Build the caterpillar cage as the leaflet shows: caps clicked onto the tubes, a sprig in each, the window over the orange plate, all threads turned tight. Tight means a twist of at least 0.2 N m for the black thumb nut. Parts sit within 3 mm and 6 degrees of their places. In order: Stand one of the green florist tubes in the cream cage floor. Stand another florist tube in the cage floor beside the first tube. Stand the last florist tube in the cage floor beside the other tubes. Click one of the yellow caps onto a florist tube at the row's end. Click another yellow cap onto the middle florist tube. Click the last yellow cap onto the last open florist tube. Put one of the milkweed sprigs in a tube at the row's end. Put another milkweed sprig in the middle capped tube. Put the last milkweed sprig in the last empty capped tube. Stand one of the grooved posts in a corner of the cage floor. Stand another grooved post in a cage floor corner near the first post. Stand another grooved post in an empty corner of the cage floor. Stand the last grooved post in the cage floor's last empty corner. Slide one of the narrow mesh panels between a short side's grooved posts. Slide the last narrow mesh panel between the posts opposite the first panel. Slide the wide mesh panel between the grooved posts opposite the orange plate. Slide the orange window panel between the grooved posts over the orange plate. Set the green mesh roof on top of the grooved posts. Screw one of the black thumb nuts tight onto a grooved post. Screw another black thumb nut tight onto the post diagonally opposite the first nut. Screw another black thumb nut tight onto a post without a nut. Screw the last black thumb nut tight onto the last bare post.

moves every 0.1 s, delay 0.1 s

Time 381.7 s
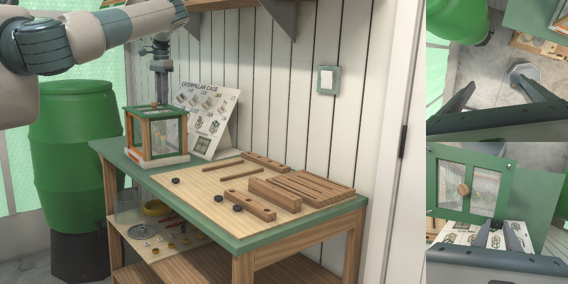C515 R447564636500600500429500571034e466480553 L306532623500600500586500449128e228493606

R500499498500429501500
R501499499500428500500
R500499499500428500500
R500500498501429500500
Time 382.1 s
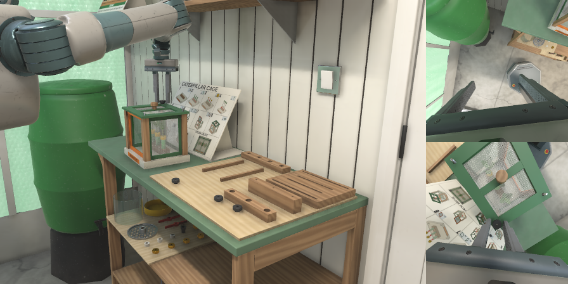C515 R447564636500600500400500499034e468484553 L306532623500600500586500449128e228493606

R500500498501429500500e500508503
R501499498501429500500
R501498498500429500500
R500499498500429500500
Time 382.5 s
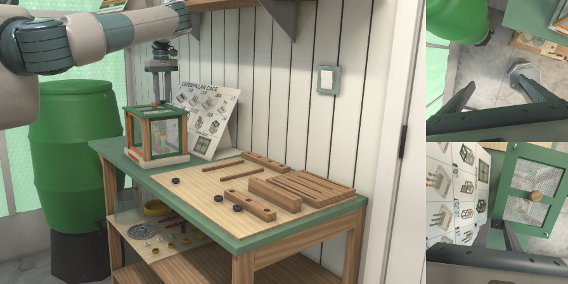C515 R447564636500600500431500428034e469486553 L306532623500600500586500449128e228493606

R500499498500429500500
R500500498500428500500
R501499498500428500500
R500499498500428500500
